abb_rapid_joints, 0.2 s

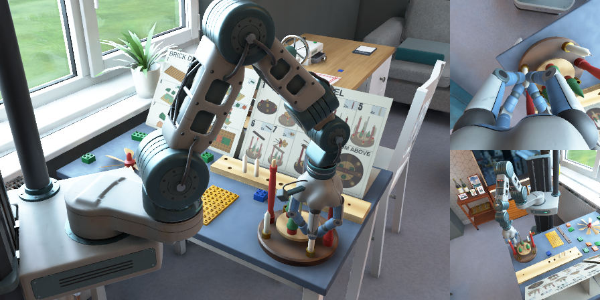R joints 43 -41 20 125 -2 34 -52, 502 -118 101, 2 3 -100, 63 78 4, 7, tips 0 -12 157, 14 0 157, 0 15 157, -13 0 156. Torso joints 580. Base. Camera 13 -764 757, 33 80 -50, 92 -38 0
MoveAbsJ [43.4,-40.7,19.7,125.4,-2.1,33.6,-52.4], vmax, fine, tool0;
g_MoveTo 7.3;
Set_thumb [0.0,-11.8,156.9];
Set_index [13.8,0.0,156.8];
Set_middle [0.0,14.6,156.6];
Set_ring [-12.6,0.0,156.3];
Set_torso [580.3];
Set_base [0.0,0.0,0.0];

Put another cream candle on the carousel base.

MoveAbsJ [43.3,-40.7,20.6,125.5,-2.1,32.6,-52.5], vmax, fine, tool0;
g_MoveTo 0.0;
Set_thumb [1.0,6.2,145.9];
Set_index [-15.5,0.0,137.6];
Set_middle [2.0,-14.4,137.6];
Set_ring [14.1,0.5,138.3];
Set_base [0.2,0.0,0.0];
